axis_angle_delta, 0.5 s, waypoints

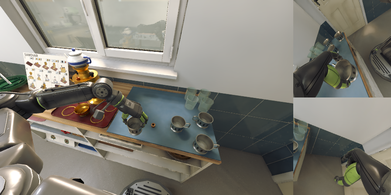R 340 -441 303, -1 -1 -100, 88 -48 0, 38, tips 15 10 124, 15 84 125, 6 43 74, -10 40 66, -22 39 60. L 350 143 120, 0 0 -100, -15 99 0, 66, tips 15 -7 124, 24 -87 125, 7 -88 125, -10 -43 56, -22 -42 51. Base. Head 14 43. Camera 101 20 544, 71 18 -68, 25 -97 0

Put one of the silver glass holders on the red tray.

right position: -0.1 0.1 0.1; gripper: 3.8; thumb: 0.0 0.0 0.0; index: 0.0 0.0 0.0; middle: 0.0 0.0 0.0; ring: 0.0 0.0 0.0; little: 0.0 0.0 0.0
left position: -1.0 12.6 2.7; rotation: 0.00 0.01 1.00 33.9; gripper: 5.1; thumb: 0.2 -3.0 -0.4; index: -0.1 1.7 -0.1; middle: 0.0 1.9 -0.3; ring: 0.0 0.1 0.0; little: 0.0 0.0 0.0
base: 0.0 0.0 0.0
head: -0.1 0.0
